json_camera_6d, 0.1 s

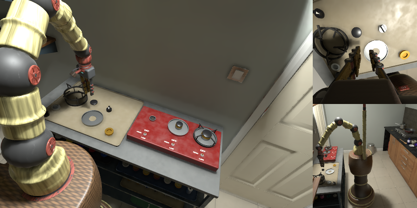R -410 -78 1094, -13 72 69, 85 44 -30, 26. Base. Camera 912, 14 -72 -68
{"arm": {"position": [-0.410, -0.078, 1.094], "rotation": [0.514, -0.543, 0.664, 0.848, 0.438, -0.299], "gripper": 0.026}, "base": [0.000, 0.000, 0.000]}

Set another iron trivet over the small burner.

{"arm": {"position": [-0.465, -0.096, 1.100], "rotation": [0.536, -0.530, 0.657, 0.833, 0.457, -0.312], "gripper": 0.026}, "base": [0.000, 0.000, 0.000]}
